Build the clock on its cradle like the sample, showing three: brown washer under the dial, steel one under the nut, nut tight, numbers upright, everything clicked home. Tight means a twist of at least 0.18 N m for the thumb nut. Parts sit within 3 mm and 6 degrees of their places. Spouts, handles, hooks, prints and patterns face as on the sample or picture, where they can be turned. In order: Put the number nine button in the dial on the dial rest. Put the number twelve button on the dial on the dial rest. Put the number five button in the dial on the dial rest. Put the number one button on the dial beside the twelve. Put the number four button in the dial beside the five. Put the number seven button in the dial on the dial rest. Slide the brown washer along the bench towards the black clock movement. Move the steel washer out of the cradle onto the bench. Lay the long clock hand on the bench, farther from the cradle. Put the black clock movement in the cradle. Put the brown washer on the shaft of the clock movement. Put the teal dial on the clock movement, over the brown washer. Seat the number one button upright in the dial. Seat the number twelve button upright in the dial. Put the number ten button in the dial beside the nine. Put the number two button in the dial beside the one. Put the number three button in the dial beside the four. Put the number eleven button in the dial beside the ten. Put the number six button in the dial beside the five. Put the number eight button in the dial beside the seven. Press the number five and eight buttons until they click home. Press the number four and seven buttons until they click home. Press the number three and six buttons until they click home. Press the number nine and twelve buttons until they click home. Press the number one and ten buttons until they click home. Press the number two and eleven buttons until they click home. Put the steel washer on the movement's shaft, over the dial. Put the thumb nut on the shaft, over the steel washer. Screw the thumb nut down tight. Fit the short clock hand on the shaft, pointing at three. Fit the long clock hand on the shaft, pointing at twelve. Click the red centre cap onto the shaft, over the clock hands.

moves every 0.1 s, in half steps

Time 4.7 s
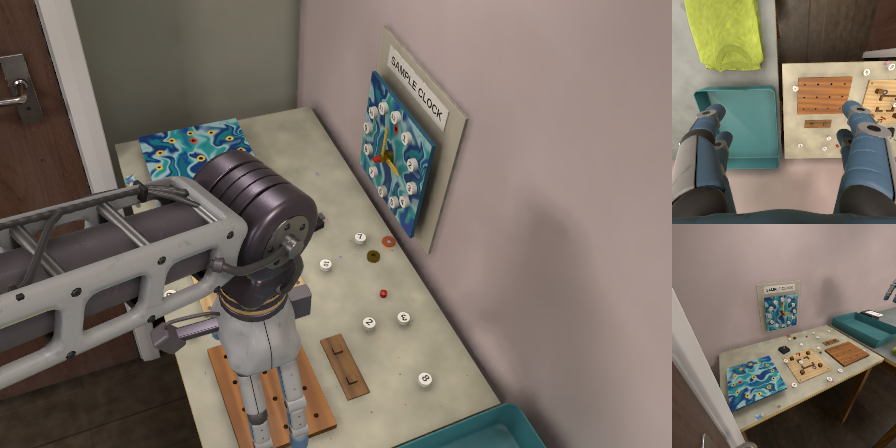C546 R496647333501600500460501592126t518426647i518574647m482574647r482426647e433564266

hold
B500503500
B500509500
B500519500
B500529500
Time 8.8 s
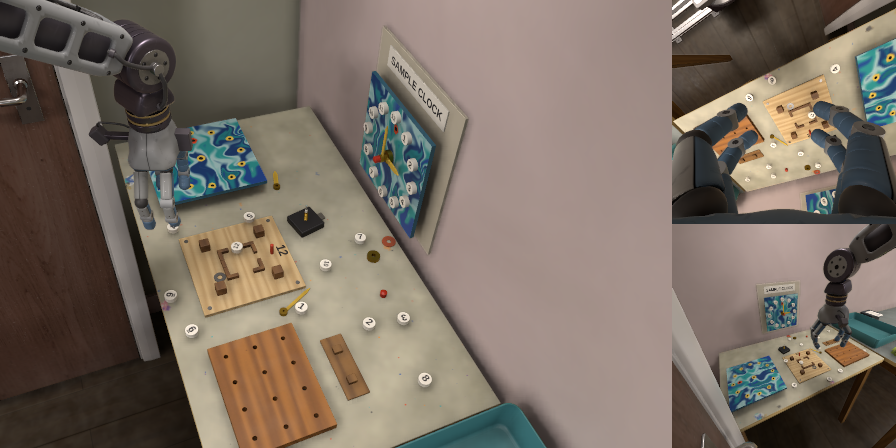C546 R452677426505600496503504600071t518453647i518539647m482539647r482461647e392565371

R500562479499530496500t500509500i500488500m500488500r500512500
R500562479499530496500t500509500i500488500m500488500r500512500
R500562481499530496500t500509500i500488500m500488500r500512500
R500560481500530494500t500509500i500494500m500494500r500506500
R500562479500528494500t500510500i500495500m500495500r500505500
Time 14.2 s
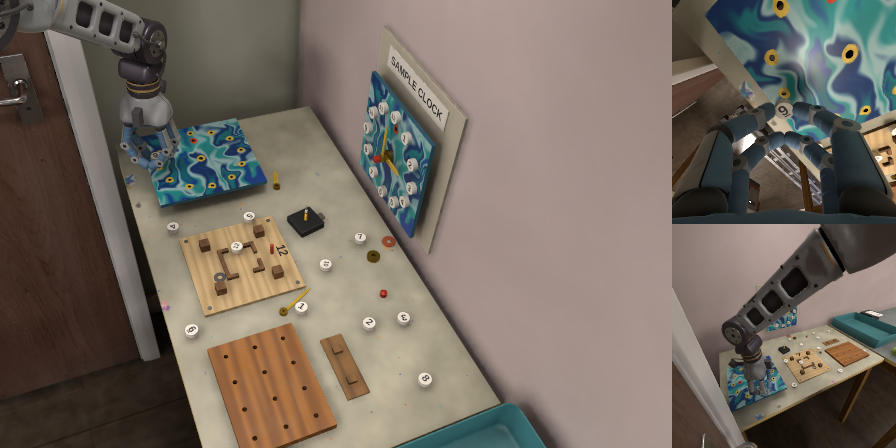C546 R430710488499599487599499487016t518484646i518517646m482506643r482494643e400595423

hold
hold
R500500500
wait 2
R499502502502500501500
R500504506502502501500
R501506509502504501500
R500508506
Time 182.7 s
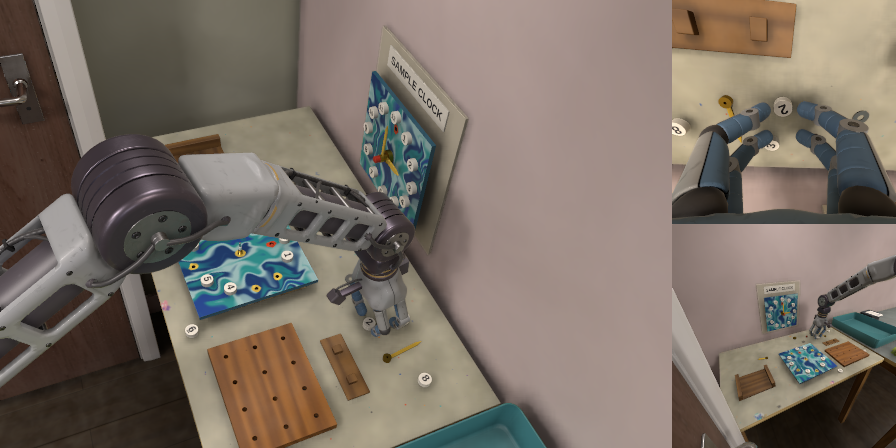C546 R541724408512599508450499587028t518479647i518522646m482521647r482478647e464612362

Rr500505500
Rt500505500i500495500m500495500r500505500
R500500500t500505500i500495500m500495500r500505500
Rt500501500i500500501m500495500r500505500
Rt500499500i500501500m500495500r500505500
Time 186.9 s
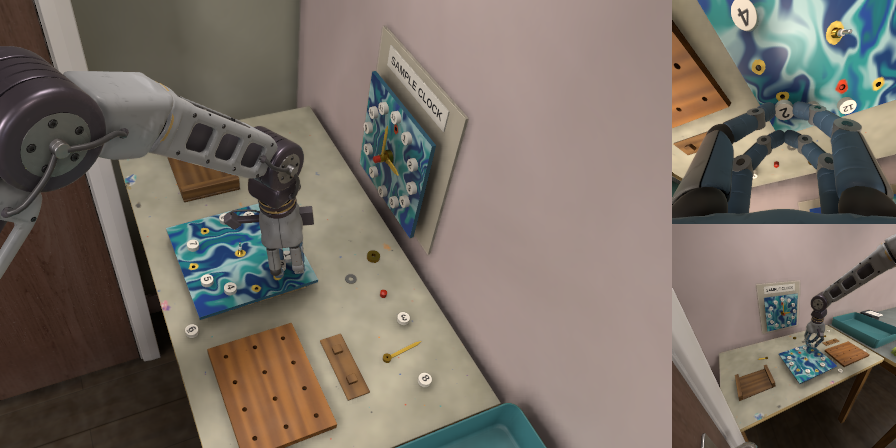C546 R501712427513599503492498600016t518484646i518517646m482506645r482495646e440593370

R496510499
R499514502
R500512500
R500512500
R500512500
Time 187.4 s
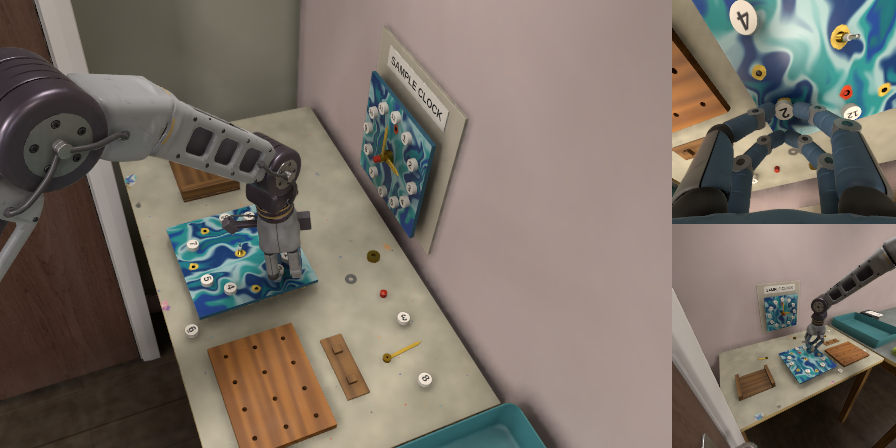C546 R500714426513599503492498600016t518484646i518517646m482506645r482495646e440594370

R500512500
R500510500i500484494
R500508500t500505498i500492497m500493497r500507497
R500506500t500499500i500500501m500500501r500500501
Ri500501500m500501500r500499500
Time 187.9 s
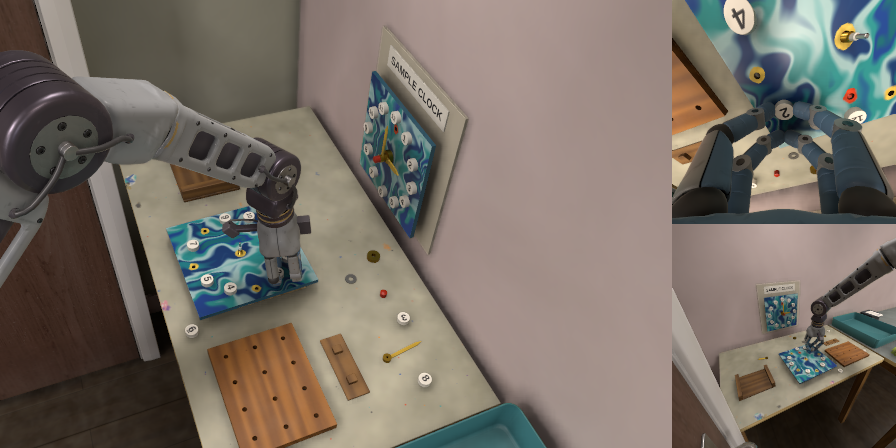C546 R500717426513599503492498600018t518484647i518518647m482506646r482494646e441595371

Rt500499500
R500500500t500499500i500500499m500501499r500499499
Rt500498500i500501499m500501499r500499499
Rt500494500i500505500m500506500r500494500
Rt500490500i500508500m500512501r500488501
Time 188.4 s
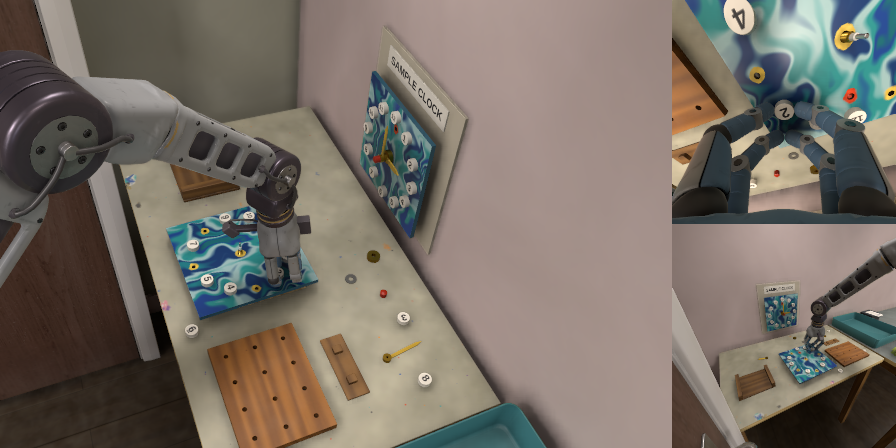C546 R500717426513599503492498600021t518482646i518519646m482508645r482492646e441595371

Rt500490500i500506500m500513501r500487501
Rt500493500i500502500r500490501
Rt500496500i500499500m500505500
Rt500500501i500498500
R500498500t500503500i500497500
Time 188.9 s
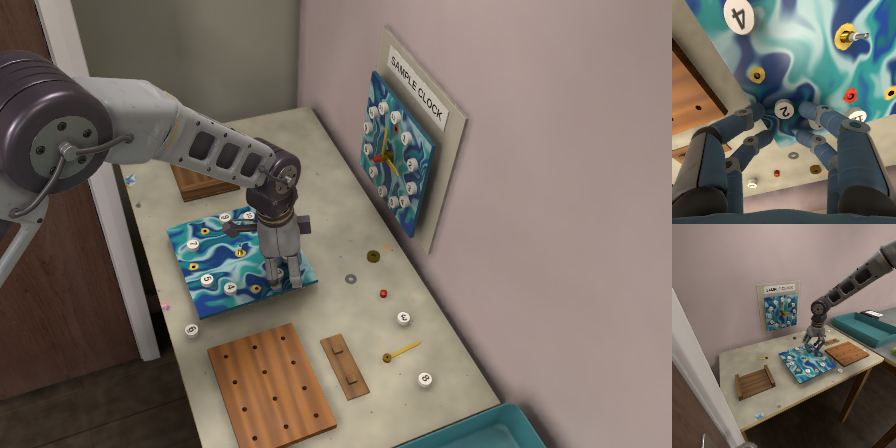C546 R500717426513599503492498600037t518471647i518524646m482522646r482478647e441595371

Rt500504500
hold
Rt500503500
hold
Rt500502500
R500494500500506500500
R503484499501514503500
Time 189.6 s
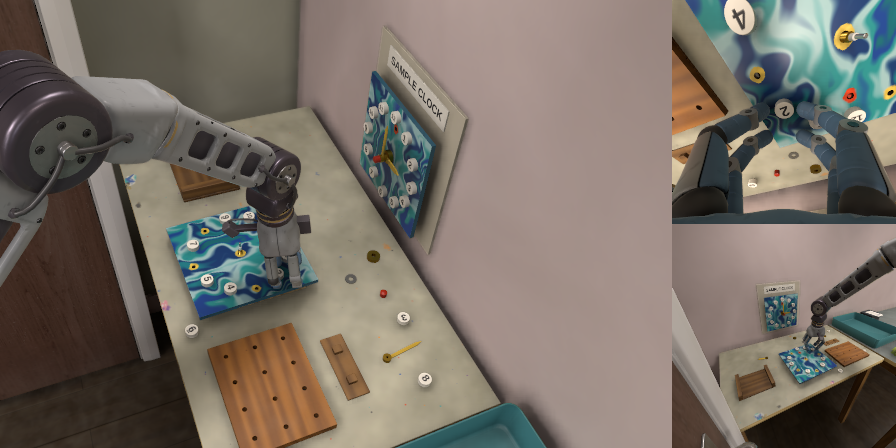C546 R500717426513599503492498600029t518477646i518522646m482522646r482478647e441595371

R514480494503532505500
R535482488502550507500
R552492481502566507500
R564498477504576508500
R567502475502580507500
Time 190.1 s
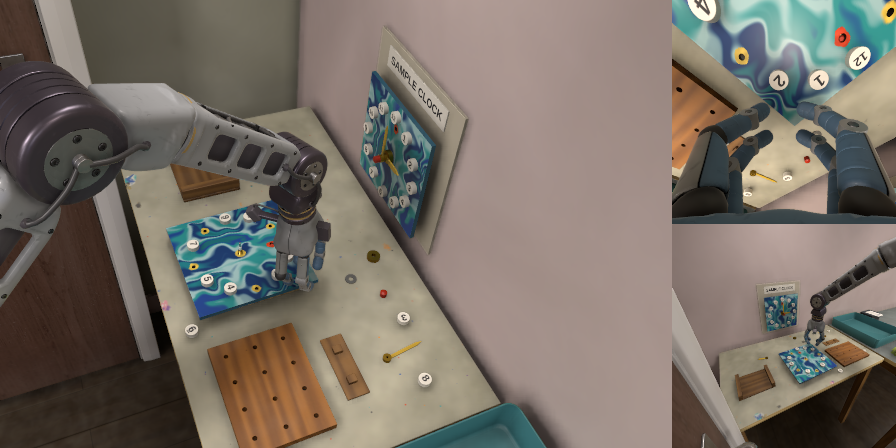C546 R509713423509600500537496593029t518477646i518522646m482522646r482478647e446598369

R567502475502580507500
R562504476500580506500
R562502476498582506500
R562502478496582505500
R562502478496580505500
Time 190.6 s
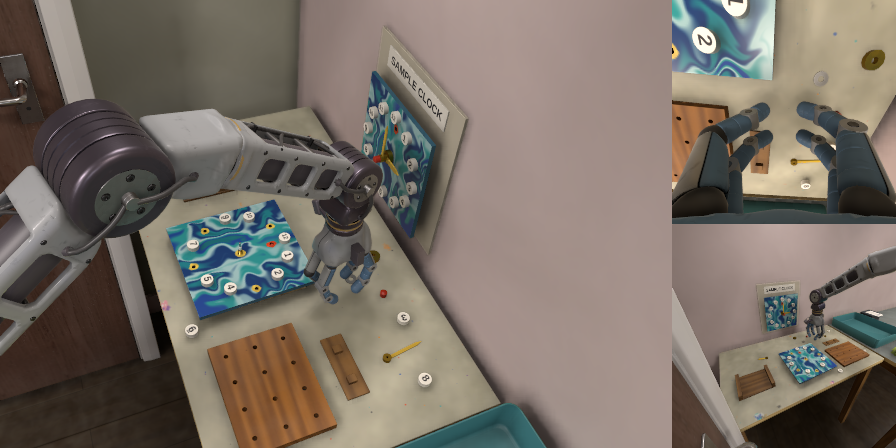C546 R523713417503600496585499553029t518477646i518522646m482522646r482478647e457607368

R562504476497580503500
R562504476495580503500
R564504477493582502500
R566504477491582501500
R564506477491578501500
